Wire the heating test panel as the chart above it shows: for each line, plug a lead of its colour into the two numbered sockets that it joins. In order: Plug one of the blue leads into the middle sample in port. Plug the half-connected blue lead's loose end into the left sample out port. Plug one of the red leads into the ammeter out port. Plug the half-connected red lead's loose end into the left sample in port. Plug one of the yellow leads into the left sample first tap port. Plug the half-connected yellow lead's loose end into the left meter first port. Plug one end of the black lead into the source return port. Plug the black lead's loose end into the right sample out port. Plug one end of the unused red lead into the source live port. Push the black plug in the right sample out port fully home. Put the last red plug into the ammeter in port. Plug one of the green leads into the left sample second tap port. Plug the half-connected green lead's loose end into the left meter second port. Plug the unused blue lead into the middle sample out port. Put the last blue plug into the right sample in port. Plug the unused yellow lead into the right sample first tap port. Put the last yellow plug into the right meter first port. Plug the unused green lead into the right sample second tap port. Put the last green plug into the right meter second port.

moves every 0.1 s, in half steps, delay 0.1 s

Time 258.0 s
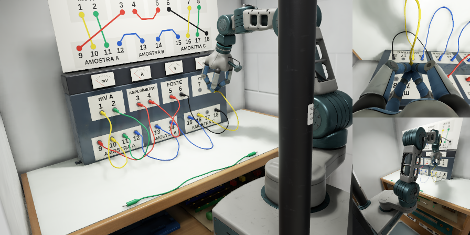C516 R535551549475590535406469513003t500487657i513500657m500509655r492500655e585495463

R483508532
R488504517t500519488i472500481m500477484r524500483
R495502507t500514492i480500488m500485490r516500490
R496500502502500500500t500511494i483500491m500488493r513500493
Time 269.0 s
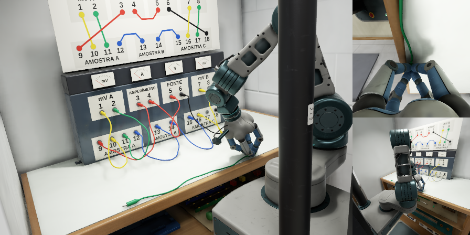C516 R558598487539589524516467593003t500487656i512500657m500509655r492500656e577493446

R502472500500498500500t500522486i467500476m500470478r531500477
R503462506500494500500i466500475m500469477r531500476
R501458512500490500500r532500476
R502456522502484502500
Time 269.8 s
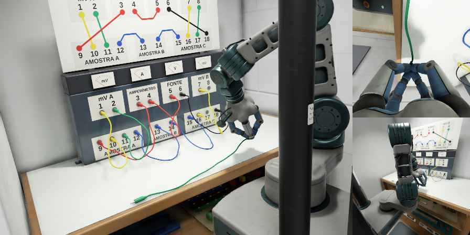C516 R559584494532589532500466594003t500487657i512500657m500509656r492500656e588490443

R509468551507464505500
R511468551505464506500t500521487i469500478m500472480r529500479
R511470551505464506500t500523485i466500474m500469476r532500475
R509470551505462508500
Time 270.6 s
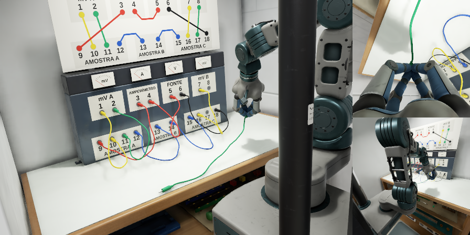C516 R562571517502589546456459580003t500487657i512500657m500509655r492500656e602490434

R509470553501464508500
R503474552501462508500
R497478555501462510500
R491484553499464510500
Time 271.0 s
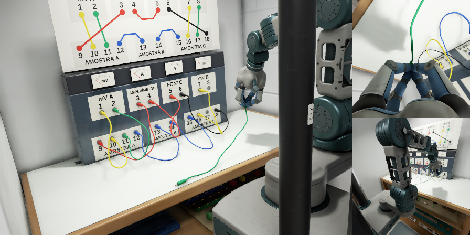C516 R563565528485588545438456565003t500487657i512500657m500509655r492500656e601490435

R485490554499464508500
R477496554499464508500
R471500555499464508500
R467502555499464508500
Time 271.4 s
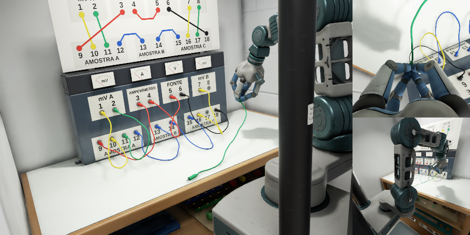C516 R559562539468587538426453547003t500487657i512500657m500509655r492500656e599491448

R467506553497466506500
R465514554497474506500e492536589
R461522554498480504500e488538584
R458532548500486504500
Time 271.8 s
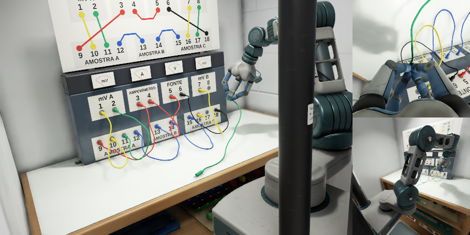C516 R552563551457586526419450529003t500487657i512500657m500509655r492500656e597497467

R458540542500492502500t500521487i469500478m500472479r529500478
R461548534t500522486i467500476m500470478r530500477
R466550525t500523485i466500474m500469476r532500475
R471544513502500502500
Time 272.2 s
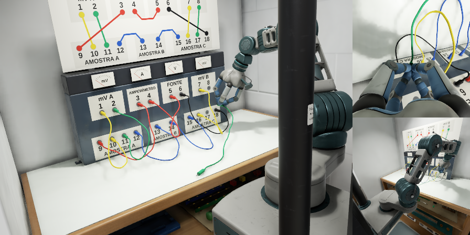C516 R543572560454586522417449524003t500487657i512500657m500509656r492500656e592504480

R480538506
R490528501
R494518501t500521487i469500478m500472480r529500479
R496508500t500516491i476500485m500479487r522500486
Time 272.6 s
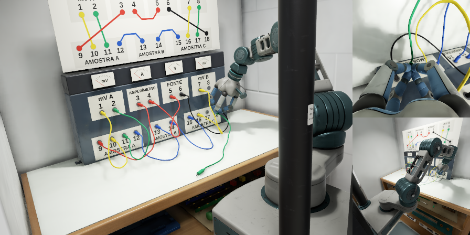C516 R539580562453585523418449523003t500487657i512500657m500509655r492500656e590506483

Rt500511495i483500491m500486493r514500492
Rm500486492
Rr515500491
hold
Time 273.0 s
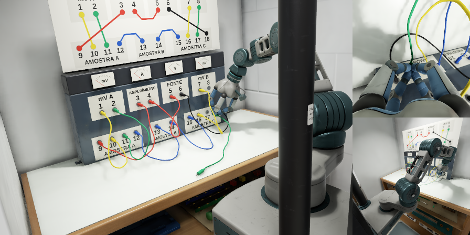C516 R538581562453585523418448523004t500487657i513500657m500510656r491500657e589506483

hold
R496500504
R493500511
R488500519500498498500
R486500523
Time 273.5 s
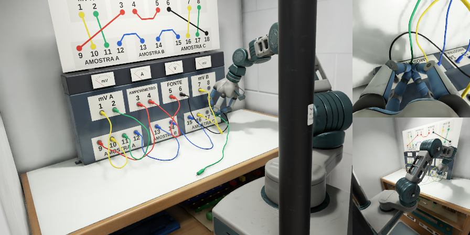C516 R537581563453585523417449523004t500487657i513500658m500510656r491500657e589507484

R486500523500498500500
R488500519
R491498515
R493500511
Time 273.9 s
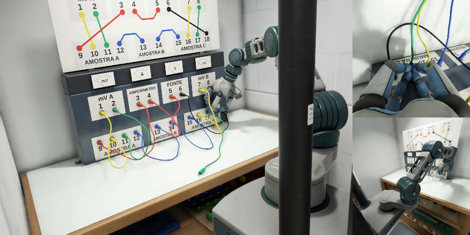C516 R534581568453586522417449522004t500487657i513500658m500510656r491500657e586509489

R497500506
R496500504
R496500504t500513492i479500487m500482488r519500488
Rt500516491i476500485m500478486r522500486
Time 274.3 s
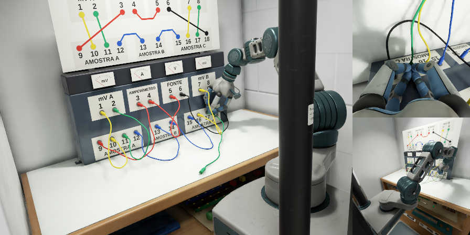C516 R534581569453586522417449522004t500487657i513500658m500510656r491500657e586510490

Rt500518489i472500481m500475483r525500482
Rt500520487i469500478m500472480r528500479
Rt500523485i465500474m500468476r532500475
R496500504506502503500
R495500509511504507500
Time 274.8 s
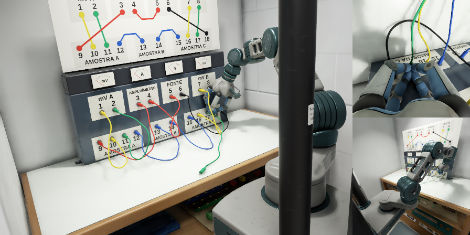C516 R534581569453586522417449522003t500487657i513500657m500509656r492500656e585510491

R495498509513506509500
R495498511515506509500t500521487i468500477m500472479r529500478
R491498515t500523485i465500474m500469476r532500475
R490498519
